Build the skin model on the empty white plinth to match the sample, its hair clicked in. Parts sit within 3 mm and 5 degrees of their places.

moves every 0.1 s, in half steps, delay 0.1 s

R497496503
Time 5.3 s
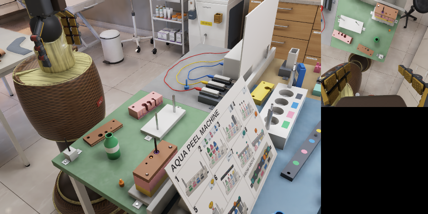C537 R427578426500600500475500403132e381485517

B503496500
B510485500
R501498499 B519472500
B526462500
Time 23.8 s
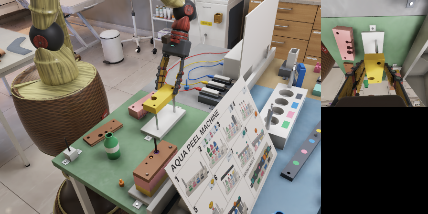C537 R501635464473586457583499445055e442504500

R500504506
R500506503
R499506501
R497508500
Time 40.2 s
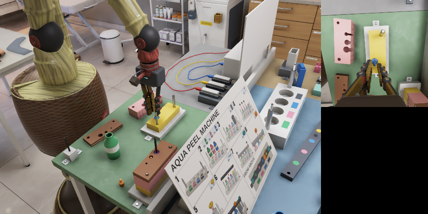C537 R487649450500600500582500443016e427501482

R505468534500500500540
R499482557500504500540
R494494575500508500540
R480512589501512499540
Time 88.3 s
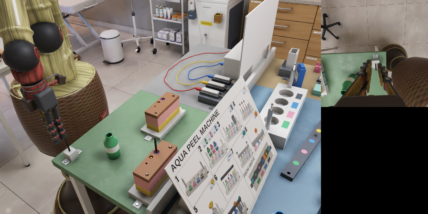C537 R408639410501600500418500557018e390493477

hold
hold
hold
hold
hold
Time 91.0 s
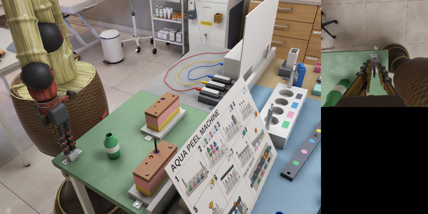C537 R410657415500600500418500557018e395499467

hold
hold
hold
hold
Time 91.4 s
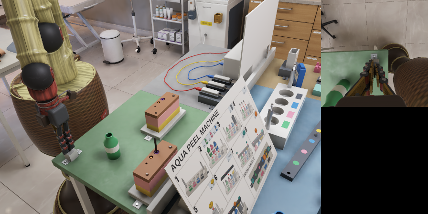C537 R410657415500600500418500557005e395499467

hold
hold
hold
R499480501
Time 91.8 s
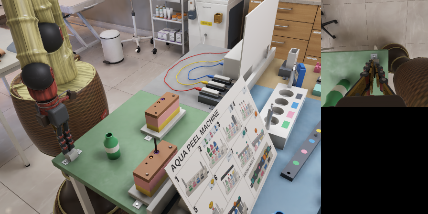C537 R410657415500600500418500557004e395499467

R500462503
R500452503
R503454506
R518458513
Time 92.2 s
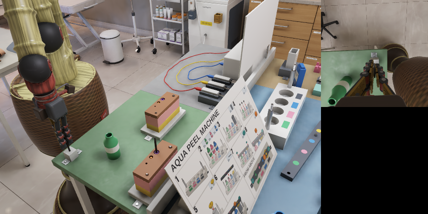C537 R411650415500600499418500557004e393496472

R538464522
R564464535
R581464544
R591464549
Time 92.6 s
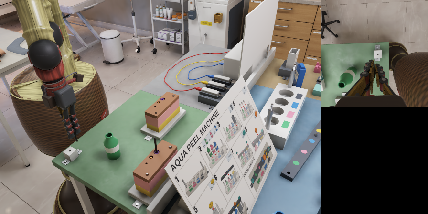C537 R418644419499600500418500557004e394493479

R592466550
R595464548
R595464545
R597462540
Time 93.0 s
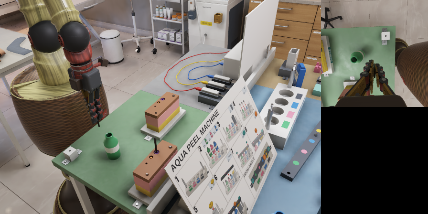C537 R440636430499600499418500557004e396491487

R598462539
R598462539
R598466539
R597478543
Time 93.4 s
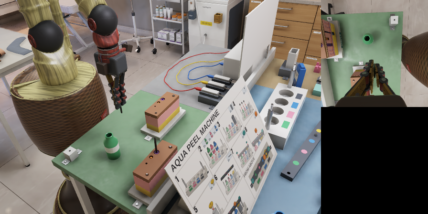C537 R460629438499600499418500557004e401490489

R595490553
R591502560
R589506564
R581512561
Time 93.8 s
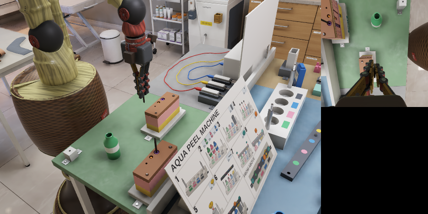C537 R480627449499600499418500557004e409491490

R571512557
R550510544
R532506528
R514504512
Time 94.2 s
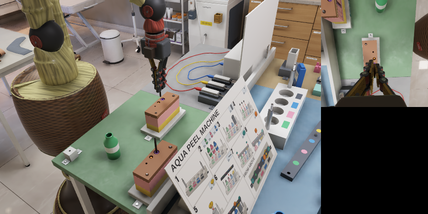C537 R492630459499600499418500557004e418494491

R503500503
hold
hold
hold
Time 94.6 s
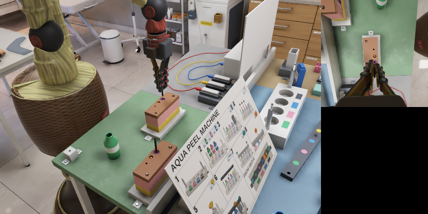C537 R494630461500600500418500557004e419494491

hold
R497498497
hold
hold
R499496499
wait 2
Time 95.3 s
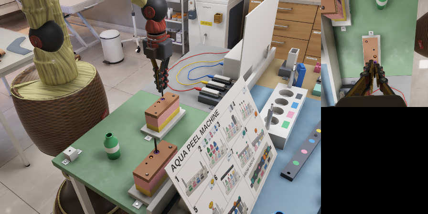C537 R494631460500600500418500557004e419494490

R497502500
R496506501
R496508501
R497508500
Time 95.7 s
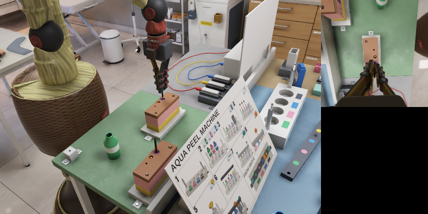C537 R494632461500600500418500557004e420495490

R497508500
R497508500
R497508500
R497508500
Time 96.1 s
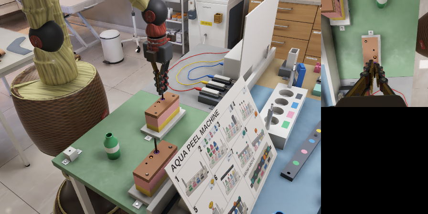C537 R494634461500600500418500557004e421495490

R497508500
R499508499
R499508499
R499508499
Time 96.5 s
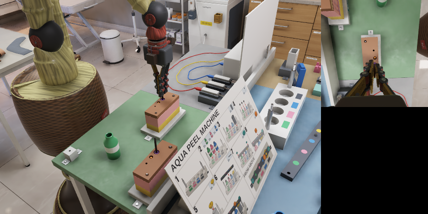C537 R494636461500600500418500557004e422496489

R497508500
R497506500
R497506500
R497508500
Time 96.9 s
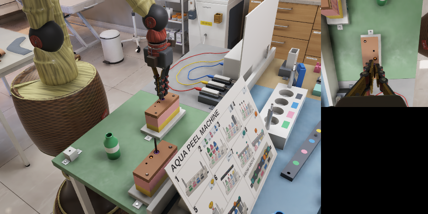C537 R494638461500600500418500557004e423497489

R497508500
R497506500
R497502500
R497500500
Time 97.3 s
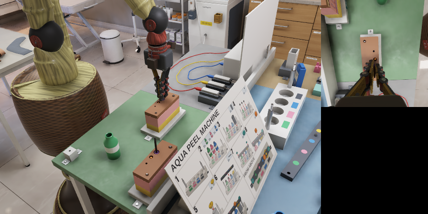C537 R494640461500600500418500557004e424498488

hold
hold
R497502500
R497504500
R497508500
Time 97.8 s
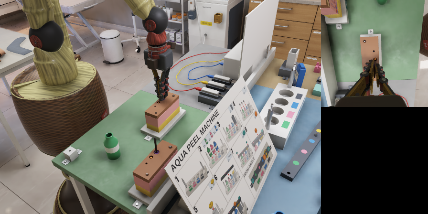C537 R494640461500600500418500557004e424498488

R497512500
R499498499
R497496500
hold
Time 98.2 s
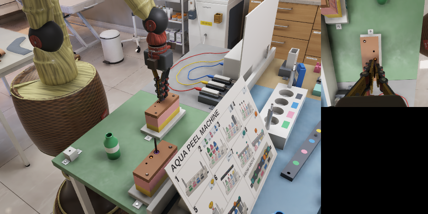C537 R494640460500600500418500557004e425498488

hold
hold
hold
hold
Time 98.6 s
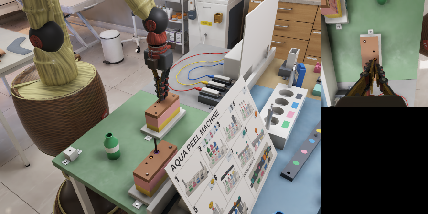C537 R494640461500600500418500557004e424498488

R499498499500500500512
R497498500
hold
hold
hold
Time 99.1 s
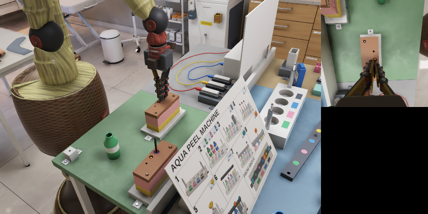C537 R494641461500600500418500557006e424498488

hold
R500496500500500500506
R500484500
R497470500500500500515
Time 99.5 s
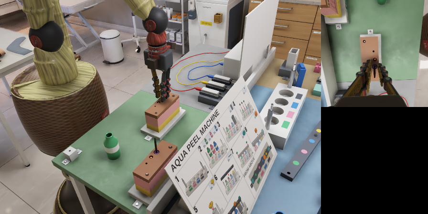C537 R494640461500600500418500557021e424498488

R497446500
R497428500500500500521
R497414500
R491410503500500500517
